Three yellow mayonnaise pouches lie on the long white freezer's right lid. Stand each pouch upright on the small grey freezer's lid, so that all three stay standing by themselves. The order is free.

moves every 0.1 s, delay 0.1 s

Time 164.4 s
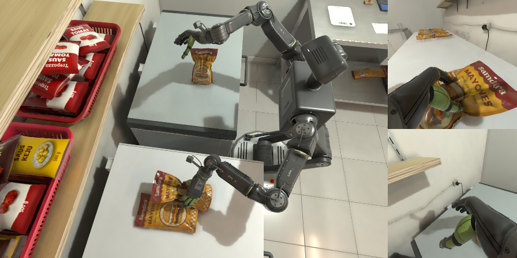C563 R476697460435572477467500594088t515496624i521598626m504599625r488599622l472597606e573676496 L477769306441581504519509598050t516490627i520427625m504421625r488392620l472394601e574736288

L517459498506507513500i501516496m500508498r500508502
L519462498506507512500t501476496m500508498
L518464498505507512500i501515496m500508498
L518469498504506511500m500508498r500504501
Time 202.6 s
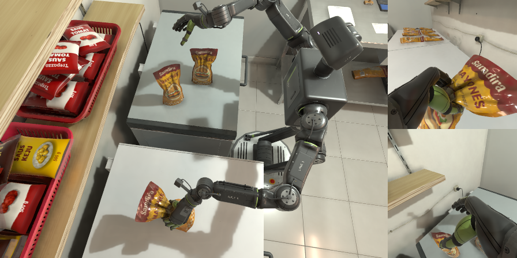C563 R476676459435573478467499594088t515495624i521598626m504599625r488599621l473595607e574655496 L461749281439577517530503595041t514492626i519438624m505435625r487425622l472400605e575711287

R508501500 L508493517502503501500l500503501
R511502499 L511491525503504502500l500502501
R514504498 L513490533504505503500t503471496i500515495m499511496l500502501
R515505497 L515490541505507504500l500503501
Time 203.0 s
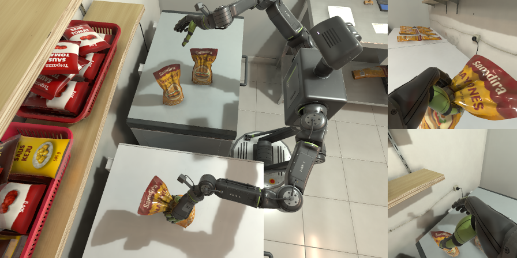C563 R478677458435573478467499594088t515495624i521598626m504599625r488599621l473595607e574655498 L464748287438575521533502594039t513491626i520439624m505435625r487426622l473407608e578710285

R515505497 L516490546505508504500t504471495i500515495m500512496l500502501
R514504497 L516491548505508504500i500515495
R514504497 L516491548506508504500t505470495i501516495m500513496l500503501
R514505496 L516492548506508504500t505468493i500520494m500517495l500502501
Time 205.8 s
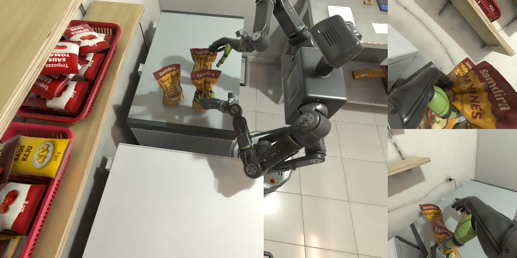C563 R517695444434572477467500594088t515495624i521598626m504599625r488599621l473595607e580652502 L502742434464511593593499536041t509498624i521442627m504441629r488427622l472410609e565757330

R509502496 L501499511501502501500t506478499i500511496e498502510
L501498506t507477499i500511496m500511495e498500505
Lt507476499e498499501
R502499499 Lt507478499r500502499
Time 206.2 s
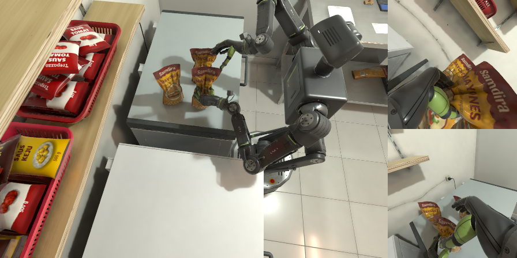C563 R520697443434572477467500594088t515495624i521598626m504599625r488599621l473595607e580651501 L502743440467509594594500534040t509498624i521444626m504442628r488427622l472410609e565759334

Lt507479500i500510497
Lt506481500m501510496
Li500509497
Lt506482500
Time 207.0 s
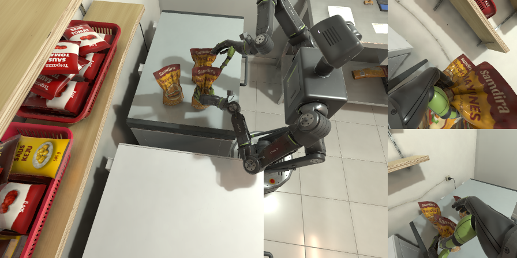C563 R520697443434572477467500594088t515495624i521598626m504599625r488599621l473595607e580651501 L502742440467509594594500534040t509498624i521444627m504442628r488427621l472410609e565759334

hold
L502496499
R502499500 Li500511496
Lt506480500i500510496
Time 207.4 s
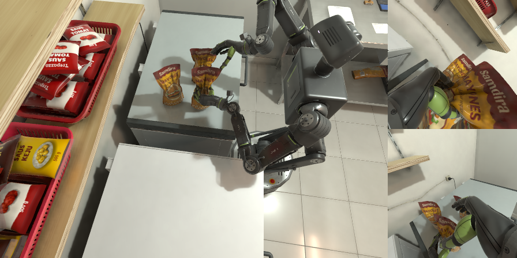C563 R520697442434572477467500594088t515495624i521598626m504599625r488599621l473595607e580651501 L502743440467509594594500534041t509498624i520444627m504441628r488426622l472410609e565759334

hold
hold
Lt506479500
hold
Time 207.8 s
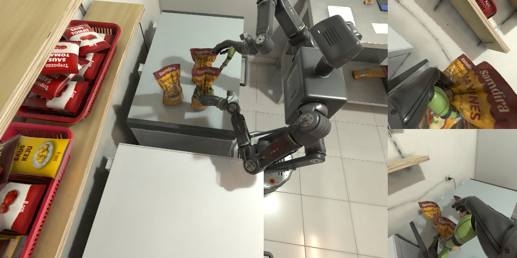C563 R520697443434572477467500594088t515495624i521598626m504599625r488599621l473595607e580651501 L502743440467509594594500534040t509498624i521444627m504441628r488426622l472410609e565759334

Li500510496m500511495
hold
Lt506478499
Lt506477499i500510496
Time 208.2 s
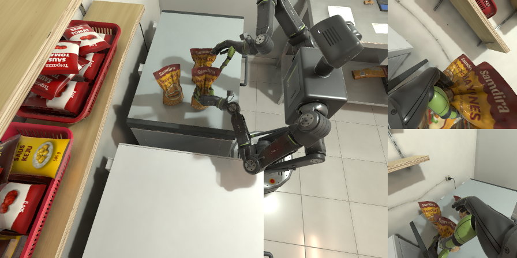C563 R520697443434572477467500594088t515495624i521598626m504599625r488599621l473595607e580651501 L502743440467509594594500534040t509498624i521444626m504442628r488426622l472410609e565759334

Lt506476499i500511496
Lt506478500i500510497
hold
Lt506479500
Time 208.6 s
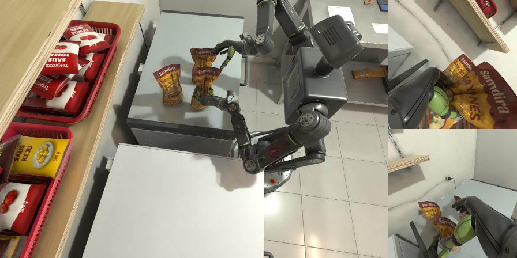C563 R520697443434572477467500594088t515495624i521598626m504599625r488599621l473595607e580651501 L502743440467509594594500534039t509497624i521445626m504442628r487426622l472410609e565759334

Lt506480500i499509497m500510496
hold
Lt507481500
Li500509497
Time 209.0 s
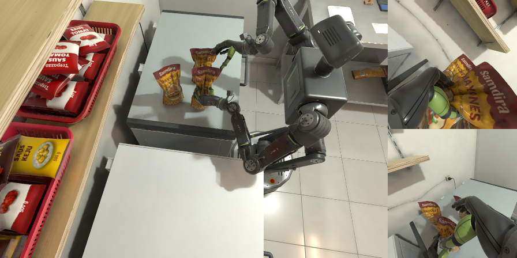C563 R520697443434572477467500594088t515495624i521598626m504599625r488599621l473595607e580651501 L502743440467509594594500534040t509498624i521444626m504441628r487426622l472410609e565759334

hold
Lr500501500
hold
Lt506482500
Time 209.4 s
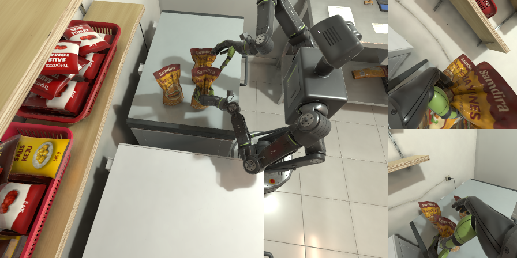C563 R520697443434572477467500594088t515495624i521598626m504599625r488599621l473595607e580651501 L502743440467509594594500534040t509498624i521444627m504441628r487426622l472410609e565759334

Li500508497
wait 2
Li500509497
Lt506481500
hold
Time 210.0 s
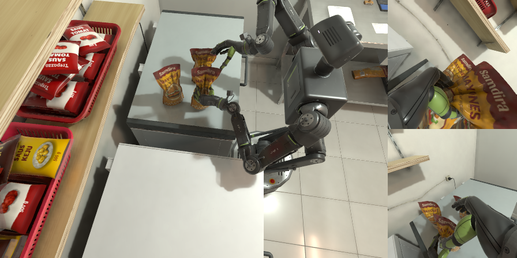C563 R520697443434572477467500594088t515495624i521598626m504599625r488599621l473595607e580651501 L502743440467509594594500534041t509498624i521444626m504441628r487426622l472410609e565759334

hold
hold
hold
hold
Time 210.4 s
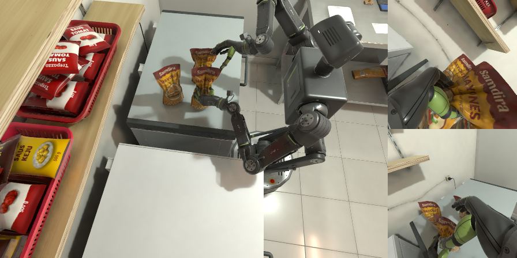C563 R520697443434572477467500594088t515495624i521598626m504599625r488599621l473595607e580651501 L502743440467509594594500534041t509498624i521444627m504441628r487426622l472410609e565759334

hold
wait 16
L502498500500500499500
L502500500499500497500
L502501500497500496500
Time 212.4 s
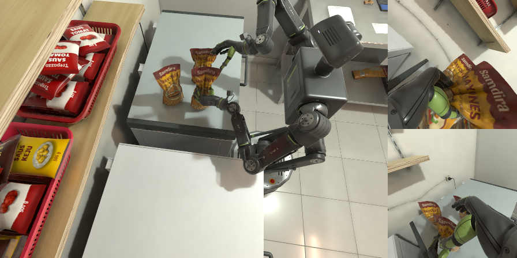C563 R520697443434572477467500594088t515495624i521598626m504599625r488599621l473595607e580651501 L502743440467510594594499534041t509498624i521444627m504441628r487426622l472410609e565759334

L501501499497500495500
L501502499498500495500
L501502499
L501502499e498498498
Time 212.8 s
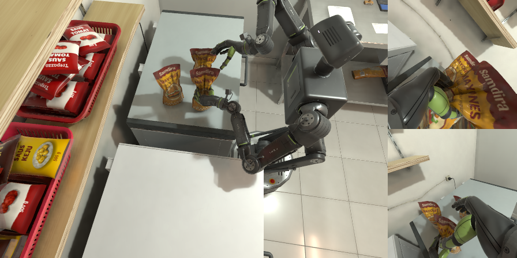C563 R520697443434572477467500594088t515495624i521598626m504599625r488599621l473595607e580651501 L502745440467515593594495534041t509498624i521444627m504441629r488426622l472410609e563757334

L501502499e499499499
L501502499
L502503499
L502503500
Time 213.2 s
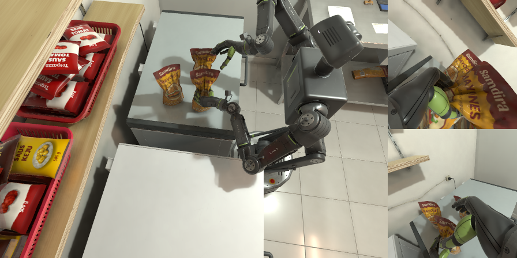C563 R520697443434572477467500594088t515495624i521598626m504599625r488599621l473595607e580651501 L502748440467515593594495534041t509498624i521444627m504441629r488426622l472410609e564758334

L502502500
L502502500
L501503499
L501503499
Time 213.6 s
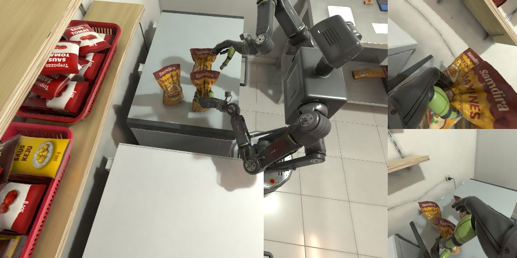C563 R520697443434572477467500594088t515495624i521598626m504599625r488599621l473595607e580651501 L502750440468515593594495534041t510498624i521444627m504441629r488426622l472410609e565759334

L502496500
L502494500
hold
hold
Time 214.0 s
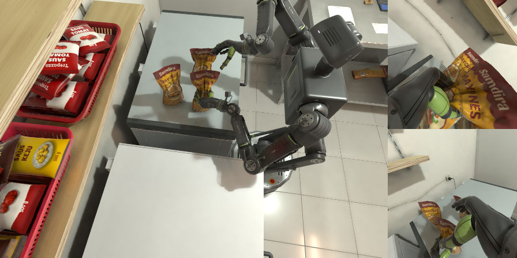C563 R520697443434572477467500594088t515495624i521598626m504599625r488599621l473595607e580651501 L502750440467515593594495534041t510498624i521444627m504441628r488426622l472410609e566759334

hold
hold
R498501498500501499500t500503500i500498500m500497500r500497500l499502499 L502498497
R494505496t500505501i500499500m500499500 L502498496500501500500
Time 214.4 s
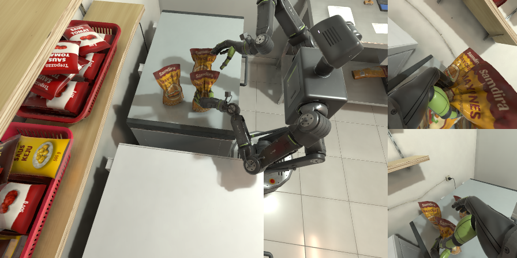C563 R520697442434572477467500594088t515495624i521598626m504599625r488599621l473595607e580651501 L502750440467515593594495534041t510498624i521443627m504441628r488426622l472410609e565759334

R491511494501502498500t500510501i500496500m500497500 L502499494501502500500
R489516493501503497500t500501500i500499500m500499500 L502499493501502500500
R491518493501503497500 L502499493501502499500
R494520496501503497500t500495499 L503499493501502499500
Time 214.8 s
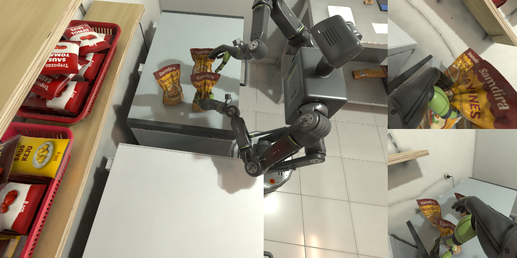C563 R515703440437575480470500595079t515501625i521595626m504596625r488597621l473594607e575653496 L502751437470514594595495531041t510498624i521443627m504441628r488426622l472410609e567759331

R497521498501503497500 L503500493501502500500
R499522498501503496500 L504500494501502500500
R499522499501503496500 L503500495
R499522499501503497500 L502500496500501499500
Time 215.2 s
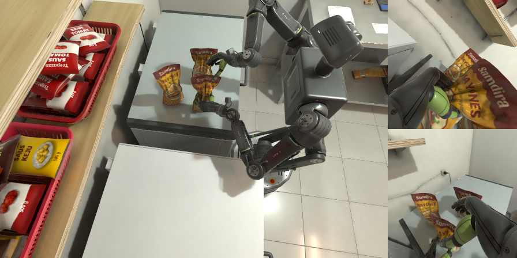C563 R514713439440578484475500597083t515497624i521596626m504596625r488597621l473594607e570657492 L503751435472513595596495529041t511498624i521443627m504441628r488426622l472410609e568759328

R500522500501503497500 L501499497
R501522500501503497500 Lt504479500i500510497r500502499
R501522500500503497500 L502499499500500500500i499511496m500511495
R501522499500502497500 Lt504478499
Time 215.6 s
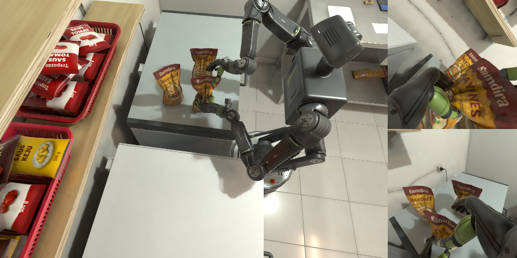C563 R513724439443581488479500598083t515497624i521596626m504596625r488597621l473594607e565662489 L503751434473512595596495528041t512498624i521443627m504441628r488426622l472410609e568758326

R501517499501502497500 Lr500501500
R501511500501502498500
R501505500
Lt503480500
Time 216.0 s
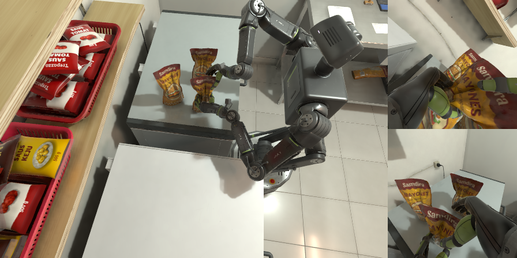C563 R513731439446584490482500598083t515497624i521596626m504596625r488597621l473594607e562666486 L503751434473512595596495528040t513497624i520444626m504442628r488426622l472410609e569759326

Lt503481500i501509497m501510496
Rt500507500i500495500m500494500r500493500l500494502 Lt502482500
Rt500513500i500489500m500488500r500487500l500489502 L501498500
Rt500513500i500489500m500488500r500487500l500494501 Lt502478500i499511497
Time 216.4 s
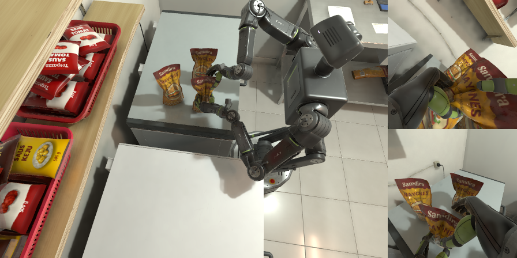C563 R513731439446584490482500598077t515501624i521593626m504593625r488593621l473590609e562666486 L503751434473512595596495528041t513499624i521444627m504442628r488426622l472410609e569759326

Rt500505500i500490500m500490500r500494500l499498500 Lt503476499i499511496m500511495
Rt500504500i500496500m500495500r500495500l499499499 Li499512496
Rt500501500i500501500m499500500
Rt500509500i500498500m500499500 Lt503478499
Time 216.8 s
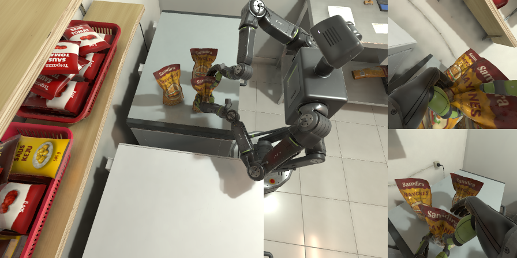C563 R513731439446584490482500598056t515510624i521582626m504581625r488582621l472584609e562666486 L503751434473512595596495528040t513498624i520444626m504442628r488426622l472410609e569759327

Rt500503500 Lt503479500i500510497m500510496
Rt500506500i500496500m500497500 Lt502481500i500509497
Rt500498500i500499500m500499500
L502500500t502481500i500509497m501509496
Lt503482500i500503498m500503497r500501500l500503501
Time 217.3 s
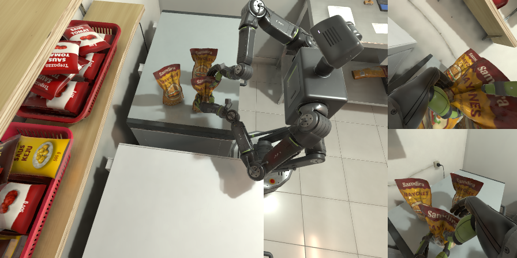C563 R513731439446584490482500598049t515516624i521580626m504580625r488581621l472583609e562666486 L503751434473512595596495528041t513499624i521443627m503442628r488426622l472410609e569759327

L501499500i500491499m500491498r500499500l500507501
Lt502483500i500484499m500488498r500499500l499508500
Lt502481500i500487498m500488497l500509499
Lt502478500i500492498m500493497l500507499
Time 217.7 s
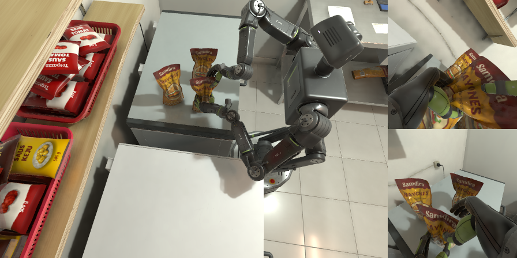C563 R513731439446584490482500598051t515513624i521580626m504580625r488581621l472583609e562666486 L503752434473512595596495528053t514498624i521430627m504430628r487421622l472416610e569759327

Lt501490501i500512499m500509498r501502499l501508500
L501499500500500500500t502482500i500521498m500515498r501503499l500502500
Lt502470497i500527495m500518497l500503500
Lt503458494i500524493m500516496r500505499l500503500
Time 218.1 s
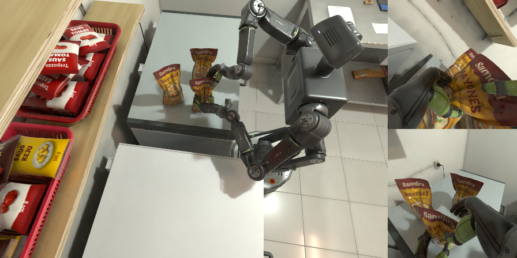C563 R513731439446584490482500598052t515513624i521580626m504580625r488581621l472583609e562666486 L503752434473512595596495528056t514499624i520429626m504427626r488420622l472420609e569759327

L502498500t503461494
Lt503472496i500508497m500505498r500502500l500502501
Lt502489499i500492500m500493499r500498500l500499501
Lt501499500i500482501m500486500r500496500l500497500
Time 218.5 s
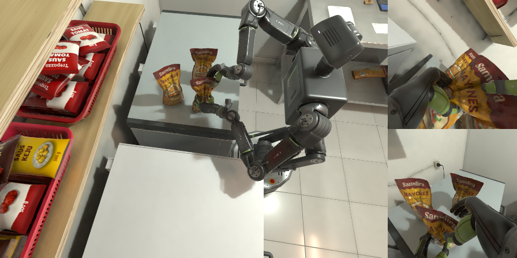C563 R513731439446584490482500598052t515513624i521580626m504580625r488581621l472583609e562666486 L503752434473513595596495528037t514487624i521439624m504434625r488423621l473420609e569759327

Lt501498500i500484500m501488499r500497500
Li501490499m501493499
Lt500494500i501489499m500491499r500496500l500495500
Lr500496500
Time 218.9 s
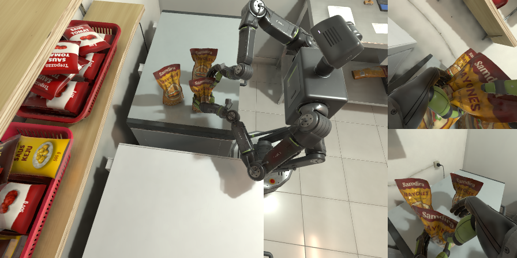C563 R513731439446584490482500598052t515513624i521580626m504580625r488581621l472583609e562666486 L504752434473512595596495528067t515498624i520416625m504416625r487415622l473415609e569759327

Lt500497501i501489500m500489500r500492500l500496500
Lt499498501i501491500m500491500r501493500l501497499
Ll500496498
Ll500495498
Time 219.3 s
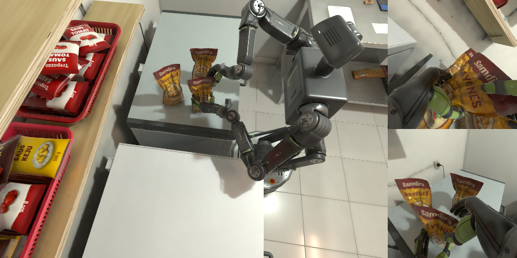C563 R513731439446584490482500598052t515513624i521580626m504580625r488581621l472583609e562666486 L504752434473512595596495528083t516502624i521403625m504404625r487405622l472408608e569759327

Lt499493501i500504501m500502500r500506500l500501501
L500500500t500487501i499509502m500505501r500507500
Lt500479501i499513502m500507501
Lt500476500i499513501m500507500
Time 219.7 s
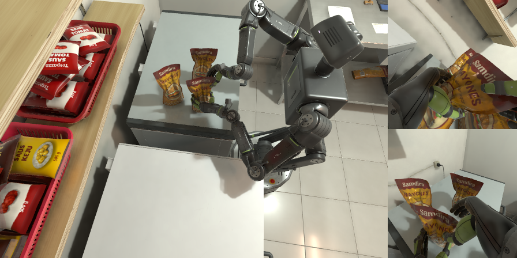C563 R513731439446584490482500598052t515513624i521580626m504580625r488581621l472583609e562666486 L503752434473512595596495528083t516501624i521403625m504403625r487405621l473406607e569759327

Lt499480500
Lt499490500i500503500m500501500r500501500l500499500
Lt499504500i500495500m500496500r500497500l499496498
Lt499512499i500491499m500493500r500494500l499494497
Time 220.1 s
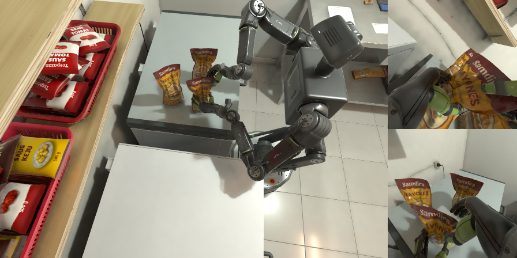C563 R513731439446584490482500598052t515513624i521580626m504580625r488581621l472583609e562666486 L503752434473512595596495528068t516492625i521411626m504408625r487406621l473407608e569759327

Lt499511499i500492499m500494500
Lt498507499i501495499m500496500r500497500
Lt498506499i501494499m500495500r500494500l500494497
Lt498506498i500496500m500494500l500494497
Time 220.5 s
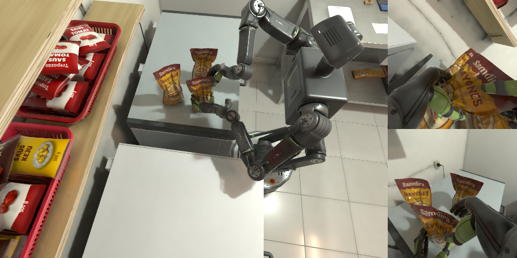C563 R513731439446584490482500598052t515513624i521580626m504580625r488581621l472583609e562666486 L503752434473512595596495528093t516508624i521400625m504401625r487400621l473404607e569759327

Lr500495500l500494497
Li500499500l499494497
Lt500503499i500493497m500493497r500493497l499492495
Lt500505498
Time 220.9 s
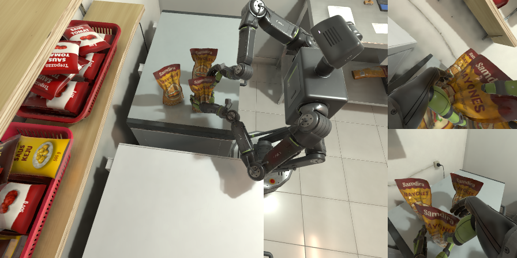C563 R513731439446584490482500598052t515513624i521580626m504580625r488581621l472583609e562666486 L503752434473512595596495528096t514516621i521396625m504395625r487394621l473399604e569759327

Li500494497r500495498
Lt501501499l500496498
hold
Lt501498500l499496498
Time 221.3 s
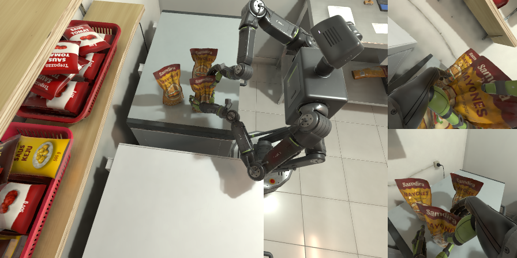C563 R513731439446584490482500598052t515513624i521580626m504580625r488581621l472583609e562666486 L503752434473512595596495528096t514521619i521393624m504389622r487388619l473395602e569759327

Lt501502497i500490495m500496498r500496497l499494496
Lt500505496i500490494m500494496r500494496l500494495
Lt500505496i500495496l500496497
Li500495496l500496497
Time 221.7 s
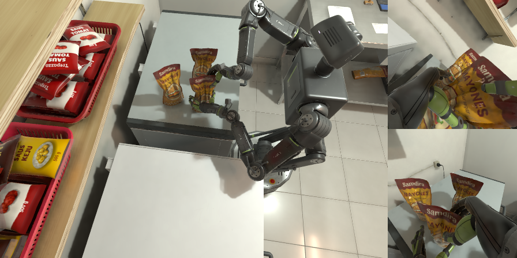C563 R513731439446584490482500598052t515513624i521580626m504580625r488581621l472583609e562666486 L503752434473512595596495528096t515523617i521389622m504385621r487385617l472389598e569759327

Lt501501499i500497497
Lt502499501i500496497
Lt500502499i500492494m500494495r500494495l499495495
Lt499505498
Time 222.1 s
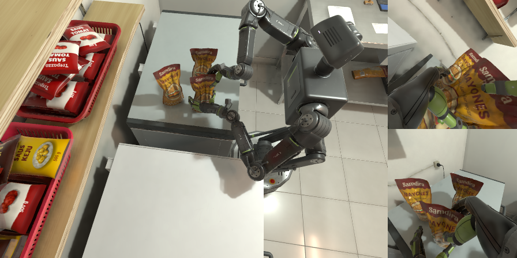C563 R513731439446584490482500598052t515513624i521580626m504580625r488581621l472583609e562666486 L503752434473512595596495528096t516525615i521384618m504383618r487382615l472386595e569759327

Lt499505497
Ll499496496
Lt500504497i500494496m500494496r500494496l499494494
Lt500505496i500494495m500494495r500494495
